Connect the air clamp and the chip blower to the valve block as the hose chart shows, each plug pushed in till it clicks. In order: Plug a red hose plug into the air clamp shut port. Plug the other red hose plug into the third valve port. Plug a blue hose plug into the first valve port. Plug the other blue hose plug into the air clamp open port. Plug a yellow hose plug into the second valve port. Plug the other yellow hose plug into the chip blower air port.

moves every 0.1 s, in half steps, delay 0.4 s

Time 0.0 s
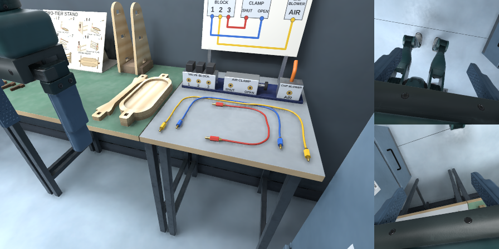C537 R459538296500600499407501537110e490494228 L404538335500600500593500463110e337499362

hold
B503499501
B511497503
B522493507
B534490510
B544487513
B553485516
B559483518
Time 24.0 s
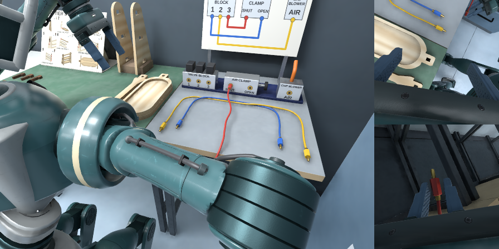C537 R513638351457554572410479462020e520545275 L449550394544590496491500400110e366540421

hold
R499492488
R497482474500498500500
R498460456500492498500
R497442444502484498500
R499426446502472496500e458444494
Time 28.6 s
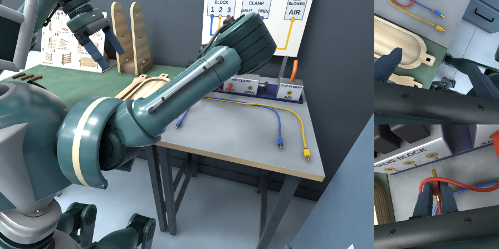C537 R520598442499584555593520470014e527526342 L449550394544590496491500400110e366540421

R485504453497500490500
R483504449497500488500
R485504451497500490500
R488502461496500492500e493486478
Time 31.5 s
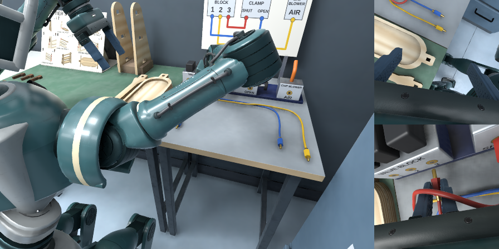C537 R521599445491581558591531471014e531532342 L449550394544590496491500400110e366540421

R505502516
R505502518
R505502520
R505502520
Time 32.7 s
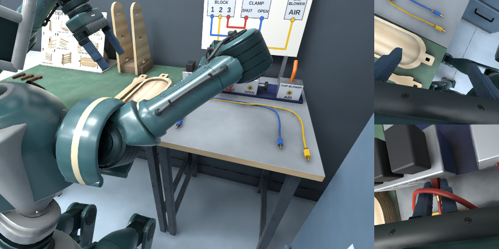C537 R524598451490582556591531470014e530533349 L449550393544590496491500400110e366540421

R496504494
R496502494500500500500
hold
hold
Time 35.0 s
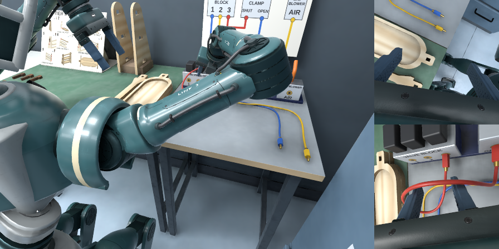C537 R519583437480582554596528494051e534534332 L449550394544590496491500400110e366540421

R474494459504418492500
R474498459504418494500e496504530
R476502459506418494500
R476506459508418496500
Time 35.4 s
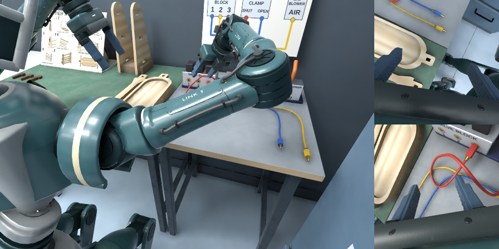C537 R514579428458583535585522548059e536538334 L449550394544590496491500400110e366540421

R476506457508418496500
R476508459508420496500
R476512459508418498500
R476516461508418500500
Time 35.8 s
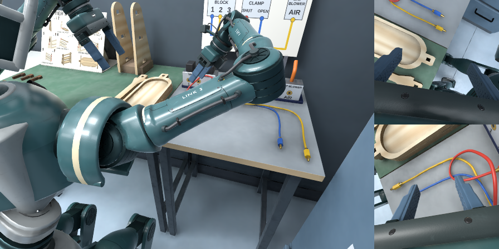C537 R509579420448585510544517588059e535539339 L449550394544590496491500400110e366540421

R478520461508418500500
R480520461508420502500e489488519
R480522461508420502500e483476517
R482526463508420504500e483480517
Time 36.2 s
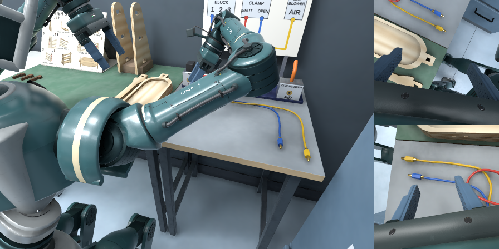C537 R504580411451586484488511599059e533538344 L449550394544590496491500400110e366540421

R482530465506420504500e483480515
R482538465504430504500e489488511
R480542463504446504500e498498504
R484538469502470504500
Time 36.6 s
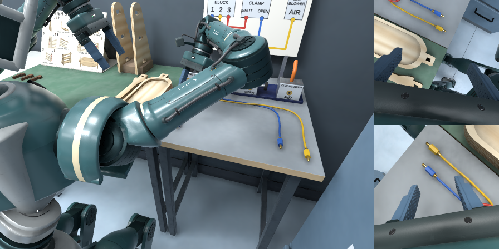C537 R499584403465586464435506575059e531535349 L449550394544590496491500400110e366540421

R491528479500488502500
R497516490
hold
hold
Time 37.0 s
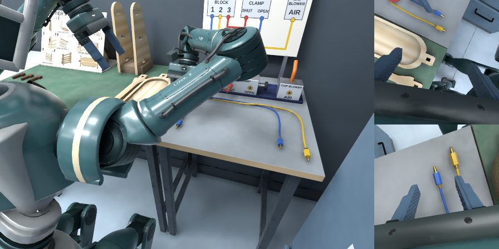C537 R495592395484587453406501534059e529533351 L449550394544590496491500400110e366540421

hold
R500512500500502500468
R502524498
R504536498500504500500
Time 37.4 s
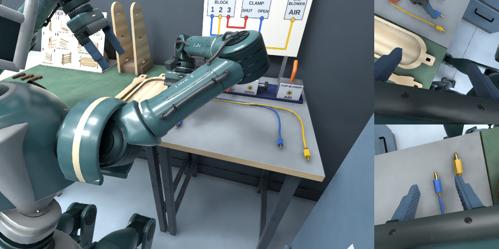C537 R494596392486587452404500529059e530534350 L449550394544590496491500400110e366541421

R504538500
R502534500
R500528500
R500520500
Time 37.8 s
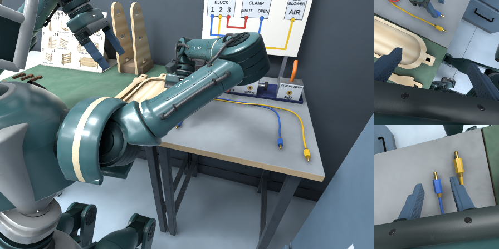C537 R494599392485587452405500530040e530535350 L449550394544590496491500400110e366541421

R500512500
hold
hold
R500500500500502500472
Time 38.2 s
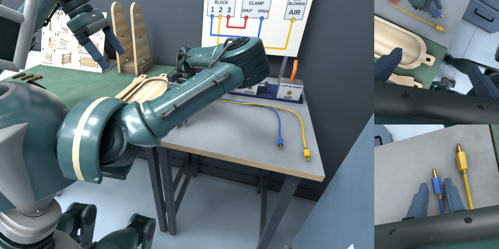C537 R495606392484587452405500531027e531537351 L449550394544590496491500400110e366541421

hold
hold
hold
hold
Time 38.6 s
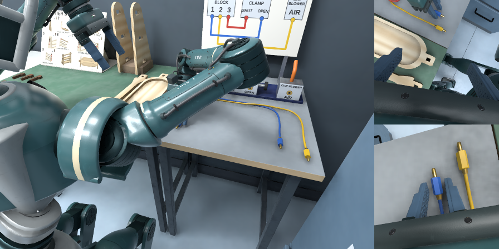C537 R495607392485587453405500531027e531538351 L449550394544590496491500400110e366540421

hold
R498486502
R498468504500502500500
R491448518500514502500
R486438529500530502500
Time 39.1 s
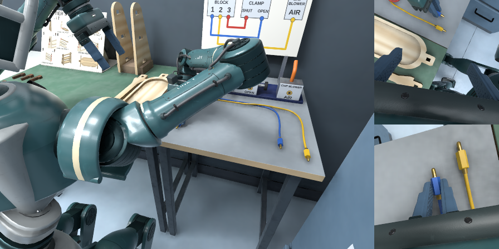C537 R495607392484587453405500532014e531538351 L449550394544590496491500400110e366541421

R482448537500550502500
R482464537500566502500
R486478539500574502500
R488482541502576502500
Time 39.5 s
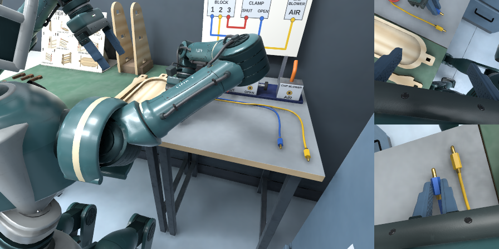C537 R493599394480587454408499538014e530536351 L449550394544590496491500400110e366541421

R488486541502574502500
R488488541502574502500
R490490543502574502500e512506469
R492494544502576502500
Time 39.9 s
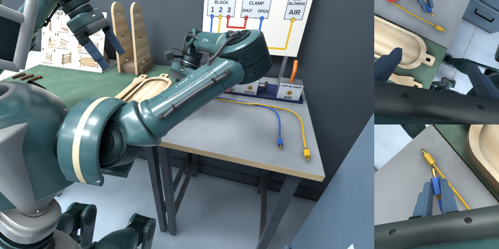C537 R490592402461586468435499576014e530533348 L449550394544590496491500400110e366541421

R494496544502574500500
R493496546502574500500
R495496546502576500500
R498498544502576500500
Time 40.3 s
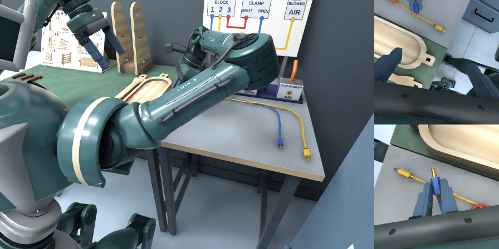C537 R488590411450586494483497599014e532533342 L449550394544590496491500400110e366541421

R500500544502574498500
R499502546502576498500
R499504546500576498500
R504504544500576498500e437430525
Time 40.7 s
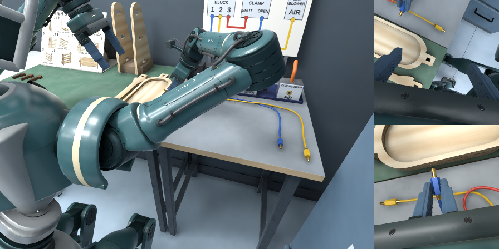C537 R487589421455586522537495593014e532531337 L449550394544590496491500400110e366541421

R506506542500574498500e434440534
R506508540500574500500e433450544
R506510538500570500500e455476550
R508510536500566498500e485508551
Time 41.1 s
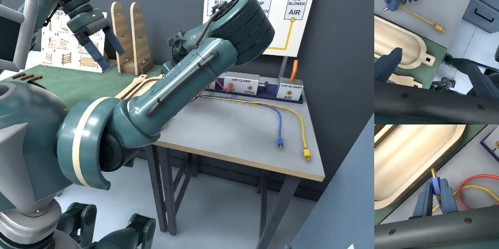C537 R487590430474587543579493561014e524519338 L449550394544590496491500400110e366541421

R516514537500566498500e505532558
R524518541500568498500e508544567
R530522542500554500500e517552561
R538526538500534500500e526556543
